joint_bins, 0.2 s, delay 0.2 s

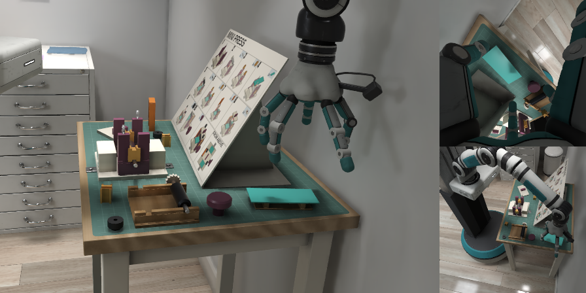R joints 8 51 66 0 63 164, 733 -91 135, 0 0 -100, -99 -14 0, 124, tips 0 -70 147, 113 -37 129, 41 56 147, -41 57 147, -113 -37 129. Torso joints 654. Base. Camera 593 -854 411, -1 94 -35, 100 3 7

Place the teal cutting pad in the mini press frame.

124 131 133 128 120 132 200 128 128 128 128 128 128 128 128 128 128 128 128 128 128 128 128 128 128 128
